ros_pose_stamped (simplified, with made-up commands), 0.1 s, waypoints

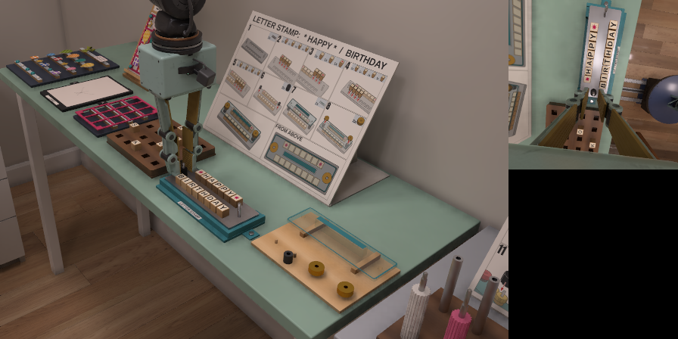R 798 -136 52, 0 0 -100, -100 0 0, 24. Camera 269 -940 615, 57 64 -52, 76 -65 4
pose: {position: {x: 0.7981, y: -0.1361, z: 0.0517}, orientation: {x: -0.706, y: 0.708, z: 0.000, w: 0.000}}
gripper: {position: 0.0243}

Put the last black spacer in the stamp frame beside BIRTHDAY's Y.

pose: {position: {x: 0.7981, y: -0.1361, z: 0.0607}, orientation: {x: -0.709, y: 0.705, z: 0.001, w: 0.001}}
